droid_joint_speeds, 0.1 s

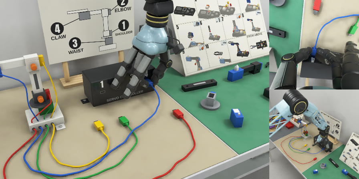R joints 37 53 16 95 -17 30 -91, 720 -304 61, 9 2 -100, 20 98 4, 12, tips 0 -18 175, 30 108 170, 0 17 177, -30 108 170. Torso joints 583. Camera 241 288 465, 59 -64 -50, -74 -67 -2

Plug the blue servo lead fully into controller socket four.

[0.01, -0.01, 0.00, 0.02, 0.00, 0.02, 0.00, 1.00, 0.000, -0.080, 0.030, 0.000, 0.000, 0.000, 0.000, 0.130, 0.065, 0.000, 0.000, 0.000, 0.000]
